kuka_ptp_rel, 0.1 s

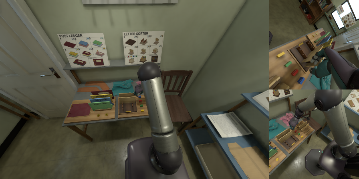R joints -12 50 -26 89 -116 -69 25, 561 57 181, 22 3 -97, -27 96 -3, 16, tips 15 31 125, 24 62 126, 6 63 126, -10 40 66, -21 39 59. Torso joints 744. Base. Camera 21 147 867, 66 -6 -75, -9 -100 0

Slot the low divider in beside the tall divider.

PTP_REL {A1 0.93, A2 -0.27, A3 -0.43, A4 1.23, A5 2.45, A6 1.25, A7 2.62}
GRIP(15.6)
